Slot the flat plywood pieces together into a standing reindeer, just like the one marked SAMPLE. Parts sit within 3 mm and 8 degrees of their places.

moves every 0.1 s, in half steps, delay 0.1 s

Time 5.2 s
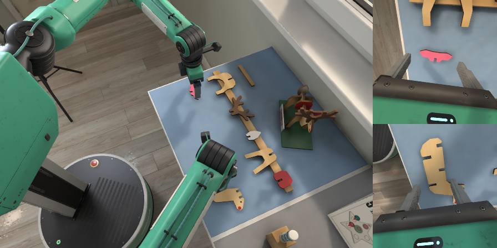C561 R511691302500600500592500539064e458628225 L499691394500600500526500404098e436623462

R501532501 L506528497
R501528501501500501500 L503526497
R499524501 L499520499
R497518500 L499514499
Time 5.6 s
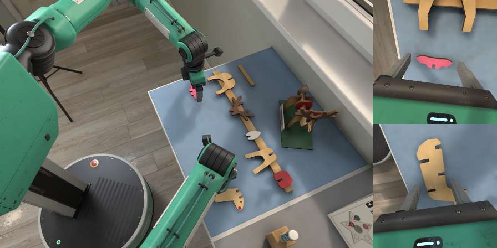C561 R512698303499600500592501538064e457632227 L500697394500600500527500404098e437625461

R499510499 L499508499
hold
R499500499
R496498499500500500460 L497498500500500500460
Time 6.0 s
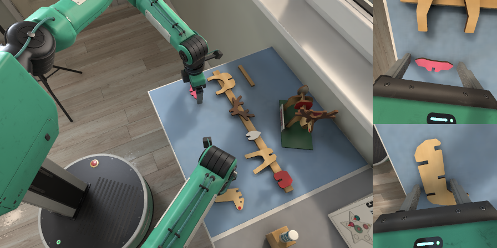C561 R512700303499600500592500539064e457633227 L500699394500600500527500404098e437625461

R496498499500500500460 L497498500500500500460
R499498499500500500460 L499498499500500500460
R499498499499500499490 L499498499501500499490
R499498499499500499490 L499498499501500499490
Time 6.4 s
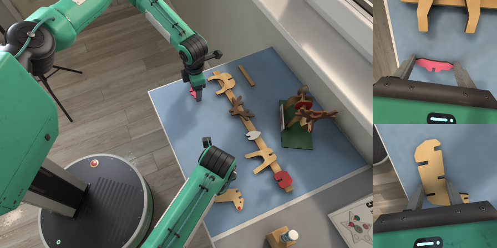C561 R512700303499600500592501539045e457633227 L500699394500600500527500404079e437625461

R497498500500500500490 L497498497500500500490
hold
hold
L497498500
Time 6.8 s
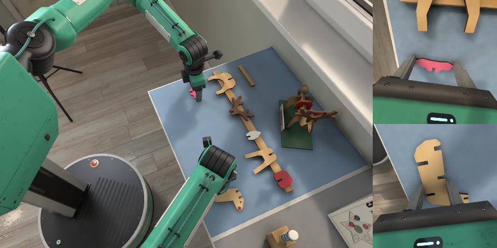C561 R512700303499600500592501539045e457633227 L500699394500600500527500404079e438625461

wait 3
R497484497499498496500
R500468497496496493500
R503458497487488482500
R504454496480480469500 L499494499
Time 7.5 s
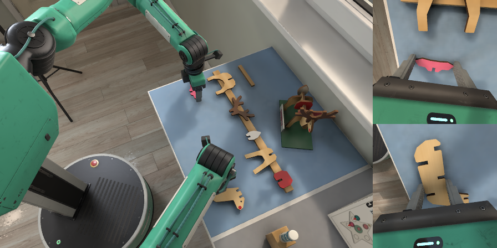C561 R512696303503600498591498541045e458629227 L500699394500600500527500404079e437625461

R504454496473474459500e506444500 L499474496500498500500
R507454496470470457500e507438507 L501452487499492499500
R504456499468470455500 L505436463499472499500
R503458500467470454500 L509430439500452500500e545514474
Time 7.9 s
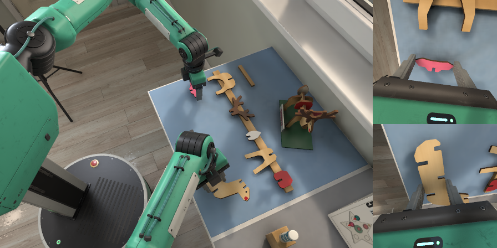C561 R514687302534592482578482560045e459617227 L500692392500600500532500405079e439625461

R501458504468470452500 L513430421499442501500e563514461
R500460506470470454500 L514438414499440501500e570516454
R496464510468470455500 L514442411499440501500
R492464514468470455500 L514440411499438501500
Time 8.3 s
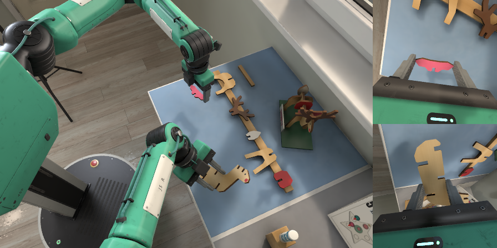C561 R514679303568569475555475580045e460607231 L504678376500600500568500427079e453629452

R489468517468470455500 L513442412499438501500
R488468519468470452500e503472540 L514440411499438499500
R486468517468470452500e502470547 L514440414499440499500
R483466520470470454500e502490533 L513442415500440500500e564490428
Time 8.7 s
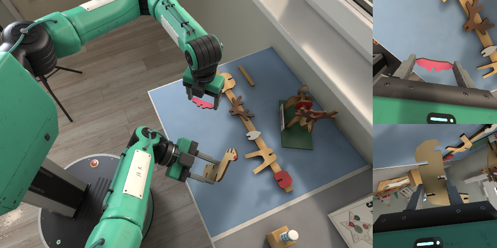C561 R512672307591537481527482595045e460601239 L507666357500600499593500464079e468631438

R483468520473472459500e505510518 L509452419499446501500e558492428
R485478516475478465500e504524507 L506466428500458500500e544486443
R489492511480482472500e504534499 L502482443499476499500e532476459
R493500507487488479500e503538491 L501490459e522480469
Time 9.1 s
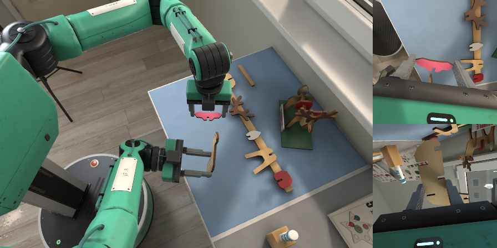C561 R510667311600507495505496600045e461604242 L509657342500600499600500498079e478627426

R497502500494494489500e501524490 L497496477e511494483
R499500499
hold
hold
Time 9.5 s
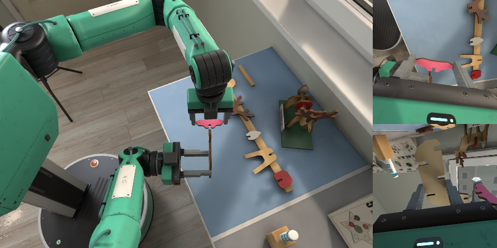C561 R509668312600500499501500600045e461607241 L509657338501600499600499500079e479626424

L497498497
L498498493
L498496490
L497496489
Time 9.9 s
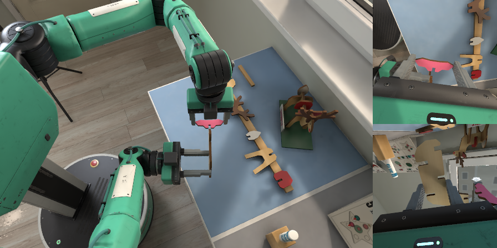C561 R509668312600500499501500600045e461607241 L510657337501600499600499499079e479626423

L496496487501502499500
L497496489
L497496489
L496496490
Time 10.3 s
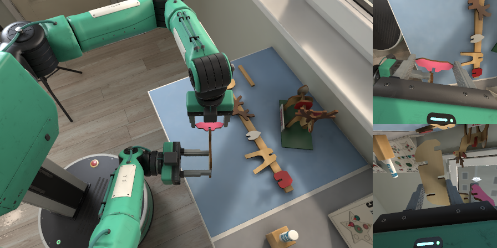C561 R509667311600500499501500600045e461607241 L509657335501600499600499499079e481626421

L494496489
L496498487e507494487
L498498487e507484490
L498498487e507480490
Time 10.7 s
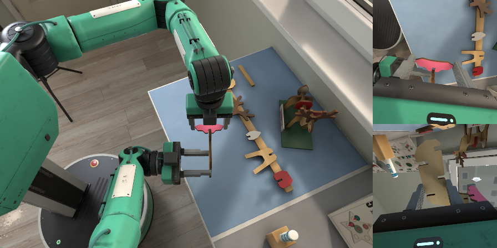C561 R509667312600500499501500600045e461607241 L509657333501600500600499499079e482624419

L497496489e506484491
L497496489
L497498489
L497500489
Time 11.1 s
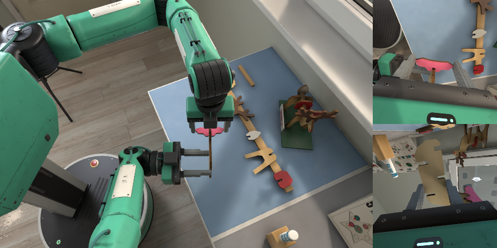C561 R509667312600500499501500600045e461607241 L509656330501600499600499499079e483622418

L497498489
L497498486
L496498485500502500500
L497500489
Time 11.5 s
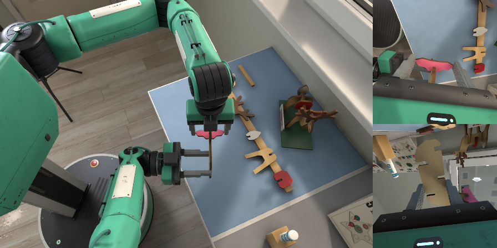C561 R509668311600500499501500600045e461607241 L509656328501600500600499498079e484622416

L497500492
hold
hold
hold
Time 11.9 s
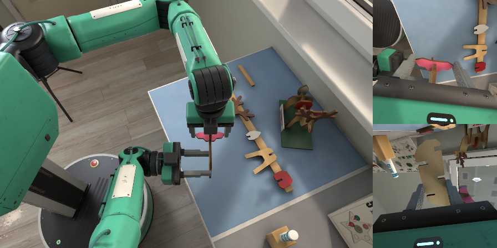C561 R509668311600500499501500600045e461607240 L509656327501600500600499498079e484622415

L497498494500500500514
L497498494500500500513
L497498497
hold
L499490507
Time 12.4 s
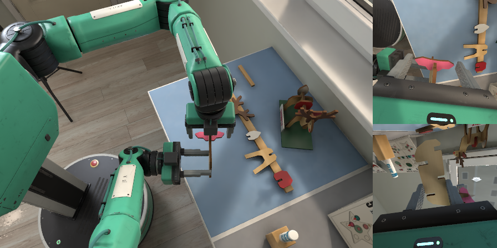C561 R509667312600500499501500600045e461607241 L509656327501600500600499498092e484622415

L497472520
L506478542500508500500
L522508566500524500500
R497498500 L535542579501544499500
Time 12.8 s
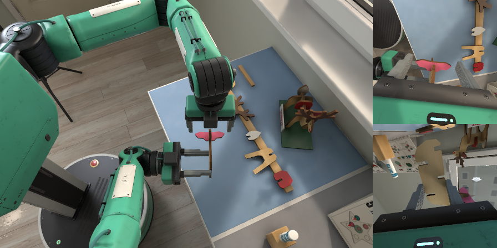C561 R509667311600500499501500600045e461607241 L510653333501600500600499493092e481622421

L545562577501558499500
L546568570503566500460
L548570569503570500460e472514537
L546568567501570499460
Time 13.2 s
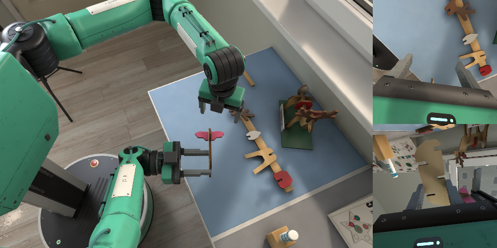C561 R509668312600500499501500600045e461607240 L520667349500600500588500453080e474626431

L548570571501570499478
L543566564501564499500
L536558555501558499500
L526548539501542499500
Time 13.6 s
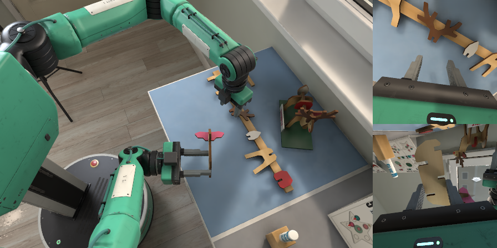C561 R509668312600500499501500600045e461607240 L530682363500600500556500417047e470629436

L514538522501522499500
L504526510500510500500
L499510501
hold
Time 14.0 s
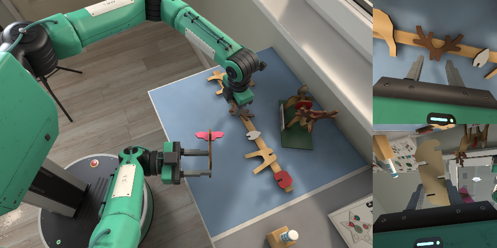C561 R509668312600500499501500600045e461607240 L533689368500600500541500409047e469631437

hold
hold
L501510499501500499500
L503524500
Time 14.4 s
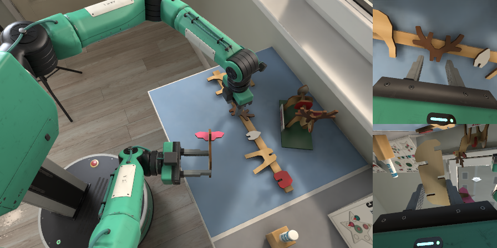C561 R509667312600500499501500600045e461607240 L533690368500600500542500409047e469631436

L501528499
L499520499
L499512499
L497506500
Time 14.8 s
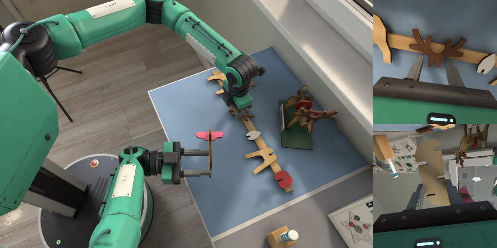C561 R509668312600500499501500600045e461607240 L534695368500600500542500409047e469633436

hold
L499500499
L499498499500500500460
L497498497500500500460
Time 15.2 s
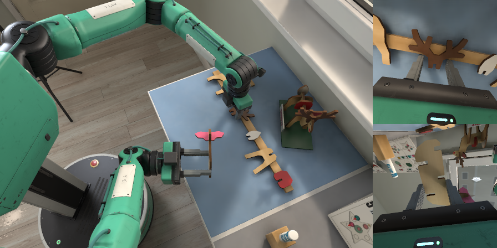C561 R509667312600500499501500600045e461607240 L534696368500600500542500409043e469634436

L497498500500500500460
L497498500501500499490
L499498499501500499490
L497498497500500500490
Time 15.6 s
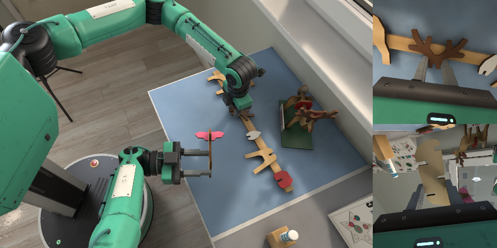C561 R509667312600500499501500600045e461607240 L534696368501600500542500409029e469634436

hold
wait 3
L496472496500498500500
L491446492500492500500e507476498
L478424473500470500500
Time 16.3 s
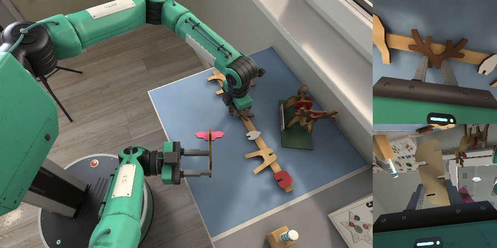C561 R509668312600500499501500600045e461607240 L534693367500600500543500410029e469631436

L463418455500448500500
L454416441499436501500
L450420437499434501500
L447424437499434501500
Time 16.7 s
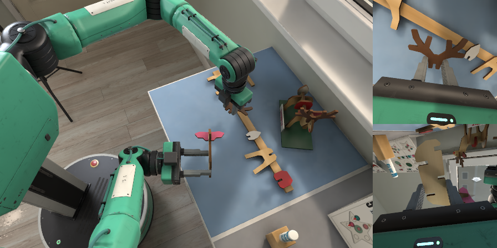C561 R509667312600500499501500600045e461607240 L526676358500600500573500432029e472627434

L445424436499434501500
L447422437499434501500e526476467
L448424436499436501500e529474461
L455436440500444500500e529478459
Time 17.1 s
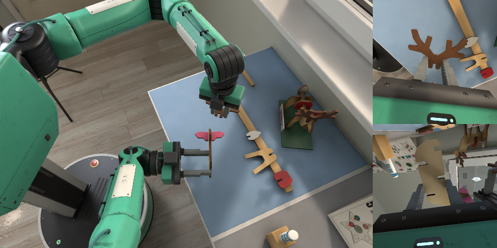C561 R509667312600500499501500600045e461607241 L515660345500600500596500473029e477623427

L464452445500456500500e525484463
L477468452499474501500e522478466
L490484462500490500500e517472474
L495494479500498500500e510480484
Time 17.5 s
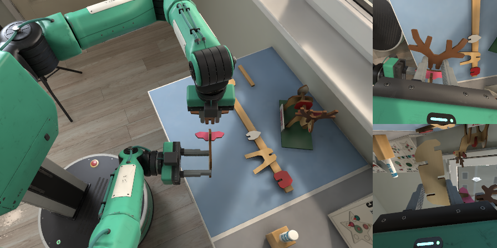C561 R509668312600500499501500600045e461608241 L509652334500600500600500500029e482618420

L497496492
hold
hold
L497498497
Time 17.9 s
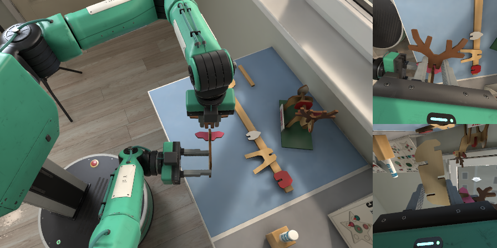C561 R509667312600500499501500600045e461607240 L509651333500600500600500500029e482616420

L498496493
L497496489
L497496489500502497500
L497498489
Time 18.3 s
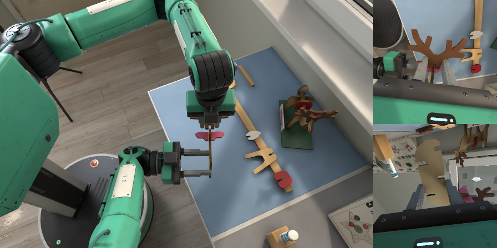C561 R509667312600500499501500600045e461607240 L509651331500600500600500500029e483616419

L497498489
L497498489
L497498489
L497498489
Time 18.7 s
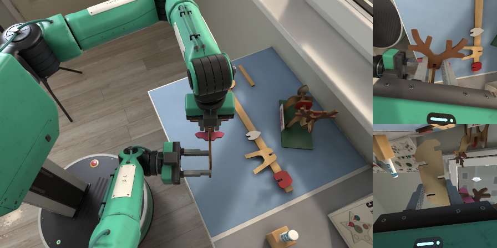C561 R509668312600500499501500600045e461607240 L509651329501600500600499499029e483616417

L498498487
L498498487
L497498489
L496496487500500500500
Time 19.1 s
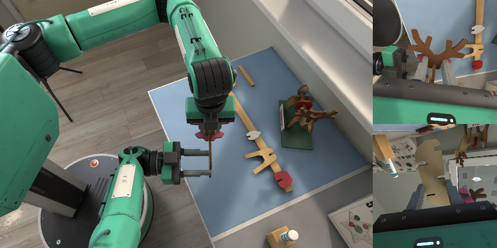C561 R509668311600500499501500600045e461607240 L509651327501600500600499499029e484616415

L496498487
L497498489
L498498490
L497498492
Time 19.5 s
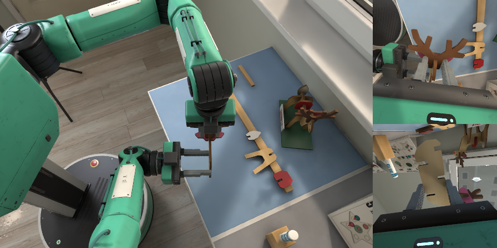C561 R509668312600500499501500600045e461607240 L509651325501600500600499499029e485616413

hold
L497498494
hold
hold
L499498499500500500500
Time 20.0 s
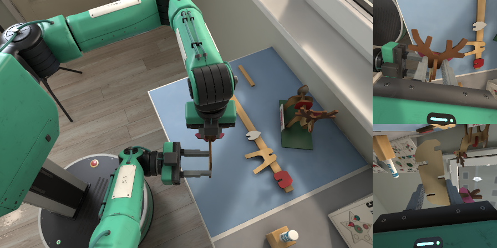C561 R509668311600500499501500600045e461608240 L509651325501600501600499499029e486616413

hold
hold
L497498497
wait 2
L499498499
hold
L499498499500500500515
L497498497500500500512
hold
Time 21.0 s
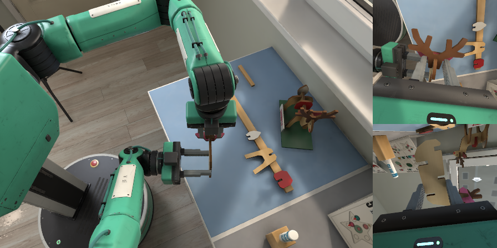C561 R509668312600500499501500600045e461607240 L509651325501600501600499499041e486616412

hold
hold
L496488507
L497472520499500499500e492484517
L515460534499506499500e486460526
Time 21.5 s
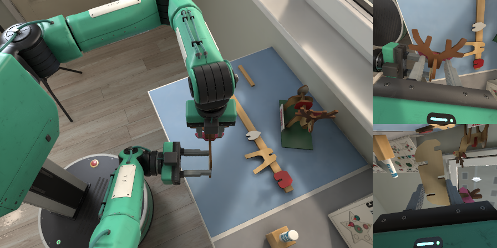C561 R509668312600500499501500600045e461607240 L509649326501600501600499499041e485615414

L540456542500514500500e486460526
L566458536500524500500
L582462519500532500526
R497502497507498501500 L588480499501536499500
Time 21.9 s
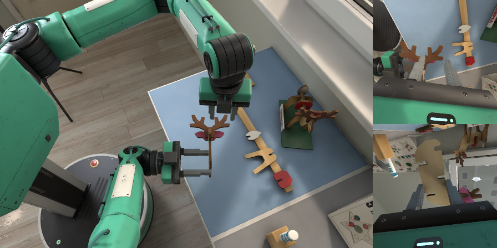C561 R509667312600500499501500600045e461607240 L522640333501600500599499483049e484609416

R496500499517494503500 L587500485501538499500
R493500502530492507500 L579526473501538499500
R492500503541488509500e494520455 L570546465501538499500
R489500503550486512500e489544431 L559562460500538497500
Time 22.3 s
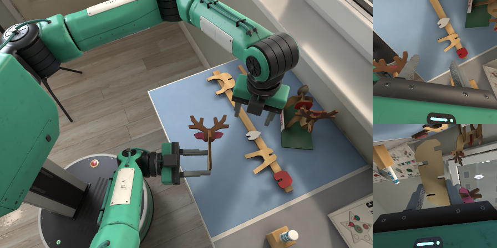C561 R509668312600505505496480598045e460611234 L539645329500600500590500456067e488610405

R487500504557484513500e480568414 L552570458500538497500
R489500503561482515500e469592406 L545572457500538497500
R487500504562482513500e459606407 L543576456501538499500
R487498504562482513500e445624413 L545574457501538499500
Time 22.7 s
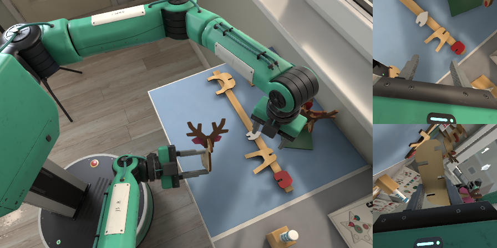C561 R506668313597511520490440579045e454628215 L550660320500600499574500433067e492616394

R486500506561482515500e434634425 L543574458501538499500
R487500504561482515500e423638439 L543574458500538497500
R486498503562482513500e413640455 L543574456500538497500
R486498503562482516500e408634472 L539570460501536499500
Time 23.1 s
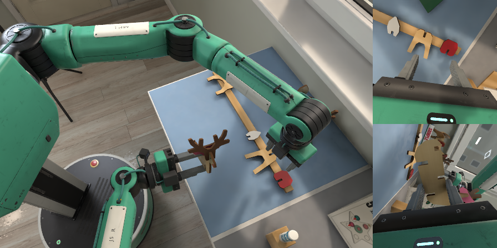C561 R504668315592510537492410543045e439657202 L560676311499600499553500415067e494623379

R486498503561484520500e407626490 L532560467501530499500
R485500504560484525500e407618507 L522552477500522497500
R483500506557484527500e411606517 L510544487500512497500
R486500506554486530500e423586525 L503526494
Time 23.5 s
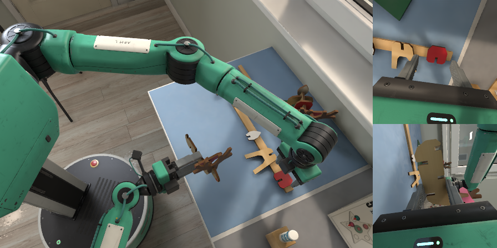C561 R501668316586508551508400501045e420681202 L566687306499600500539500408067e494627367

R486500506553486535500e434570531 L499510499
R486500506551484539500e445556528
R485500504549484542500e459542525
R483500506546484542500e468532522
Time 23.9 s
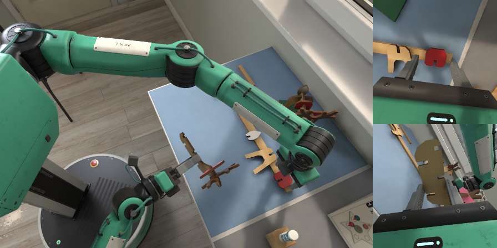C561 R499668316577510563538413468045e408693208 L566689306500600500538500408067e493628366

R483498506544484543500e473528522
R483498506546484545500e480518514 L497498500
R483498506546484545500e485512510
R486498506544484543500e491502497
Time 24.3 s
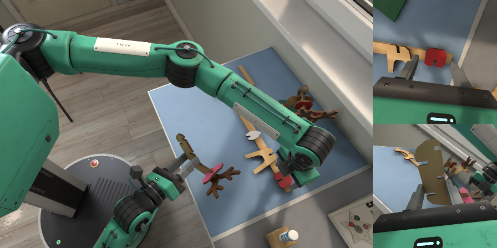C561 R496668317565511575567445450045e403698212 L566689306500600500539500408067e493628366

R485496507544484543500e503490483
R485494504543484542500e508484474
R486496503539486538500e508484474
R489496503533488529500e507484479
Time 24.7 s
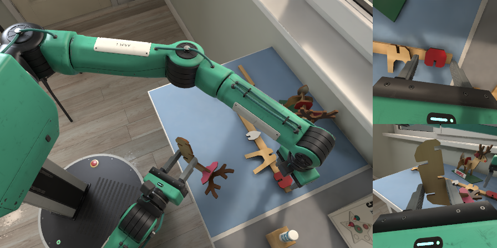C561 R493668318554504584584485447045e403696208 L566689306500600500538500408067e493628366

R490496502523492519500
R494496500513496513500
R496496501
hold
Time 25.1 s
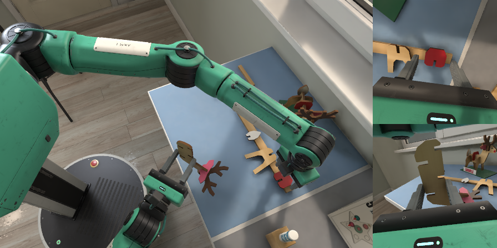C561 R492667318550500586586500450045e403695206 L566689306500600500538500408067e493628366

hold
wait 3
R497498503
hold
hold
